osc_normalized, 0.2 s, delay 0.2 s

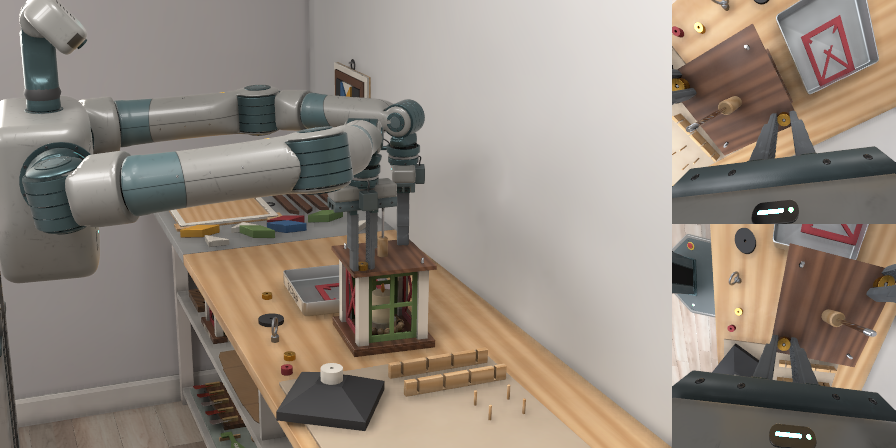R 641 -76 193, 0 0 -100, 100 6 0, 22. L 769 51 194, 1 0 -100, 30 95 0, 23. Base. Camera 89 -1940 918, 25 92 -31, 97 -26 -1

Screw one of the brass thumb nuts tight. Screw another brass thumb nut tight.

[0.000, 0.000, 0.000, 0.000, 0.000, 0.000, 1.00, 0.003, 0.000, -0.002, -0.014, -0.003, 0.549, 0.41, 0.000, 0.000, 0.000]
